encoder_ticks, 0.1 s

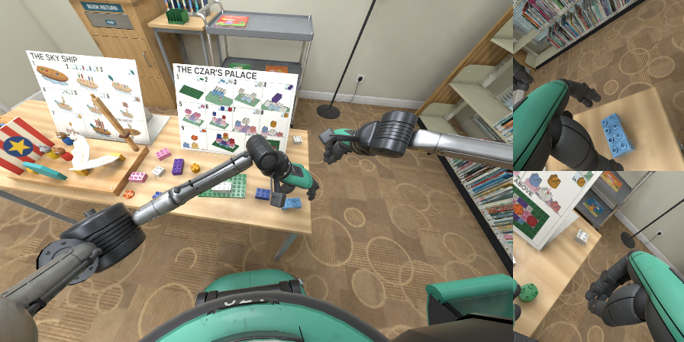R joints 94 84 -101 135 -138 64 -108, 438 -272 134, 0 0 -100, 99 -14 0, 0, tips 15 41 124, 24 50 125, 6 50 125, -10 41 60, -21 40 55. L joints 50 11 -67 99 56 -70 -18, 360 -156 64, -1 1 -100, -1 100 1, 90, tips 15 5 124, 24 -99 125, 6 -100 125, -10 -41 66, -21 -39 60. Torso joints 229. Base. Camera 139 -9 529, 57 -8 -82, -12 -99 2
3116,2999,895,3581,484,2776,823,0,15,41,124,24,50,125,6,50,125,-10,41,60,-21,40,55,2622,2169,1290,3173,2680,1253,1843,90,15,5,124,24,-99,125,6,-100,125,-10,-41,66,-21,-39,60,229,0,0,2048

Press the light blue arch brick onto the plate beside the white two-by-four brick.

3116,2998,894,3581,483,2776,823,0,14,44,123,23,49,125,6,48,124,-10,42,60,-21,40,55,2621,2171,1291,3175,2679,1255,1845,89,15,5,124,23,-99,125,6,-100,125,-10,-41,66,-22,-39,60,229,0,0,2048
